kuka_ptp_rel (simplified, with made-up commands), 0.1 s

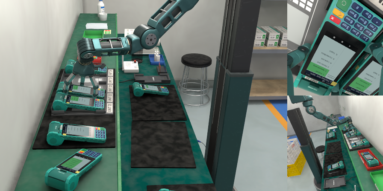R joints -23 43 52 -42 -101 -69, 600 126 229, 17 -2 -98, 1 100 -2, 112, tips 0 -59 156, 58 33 152, -58 33 153. Torso joints 813. Base. Camera 459 1531 906, -9 -89 -44, -100 8 3

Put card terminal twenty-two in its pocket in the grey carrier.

PTP_REL {A1 0.03, A2 0.15, A3 -0.36, A4 0.04, A5 0.15, A6 0.10}
GRIP(97.3)
